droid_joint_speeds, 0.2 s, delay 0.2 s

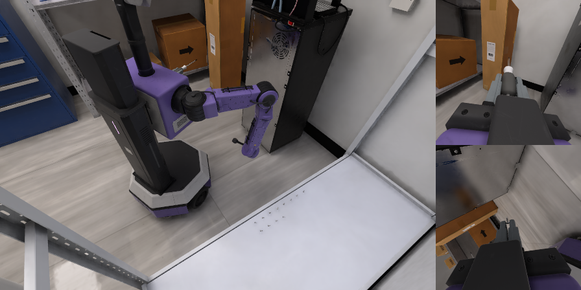R joints 98 40 -8 108 -89 73 68, 393 -329 329, 69 46 -56, -56 -16 -81, 7. L joints 26 84 108 133 -75 73 -82, 488 300 559, 100 0 0, 0 -100 -5, 29. Torso joints 363. Base. Camera -403 -727 1312, 51 41 -76, 60 -80 -3

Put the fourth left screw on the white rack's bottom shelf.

[-0.14, 0.12, -0.31, -0.02, -0.05, -0.16, -0.05, 1.00, -0.01, -0.02, -0.01, -0.02, -0.02, 0.00, 0.01, 0.79, 0.009, 0.000, 0.000, 0.00]
